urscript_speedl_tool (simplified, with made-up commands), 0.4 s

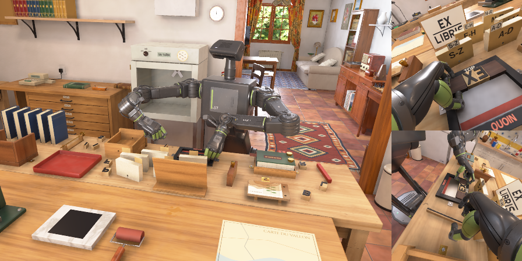R -178 557 1317, 12 95 29, 95 -2 -32, 26, tips 16 18 107, 16 75 107, 6 44 74, -10 41 66, -22 39 60. L 62 629 1251, -36 93 2, 23 6 97, 24, tips 16 -20 106, 17 -73 108, 6 -45 63, -10 -43 56, -22 -42 51. Base. Camera 643, 1 36 93, 100 -3 0

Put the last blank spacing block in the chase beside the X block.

right: speedl(in_tool([0.004, 0.022, 0.116, 0.02, -0.01, -0.03]), a=5)
right: rq_move(203)
right: set_thumb([0.000, -0.005, -0.001])
right: set_index([0.003, -0.008, -0.001])
right: set_middle([0.000, 0.000, 0.004])
right: set_ring([-0.002, 0.000, 0.001])
right: set_little([0.000, 0.000, 0.000])
left: speedl(in_tool([0.004, -0.004, -0.017, 0.00, 0.00, 0.00]), a=5)
left: rq_move(173)
left: set_thumb([-0.002, 0.018, 0.005])
left: set_index([-0.004, -0.019, 0.002])
left: set_middle([0.000, 0.000, 0.000])
left: set_ring([0.000, 0.003, 0.001])
left: set_little([0.000, 0.000, 0.000])
set_base([0.000, 0.000, 0.000])
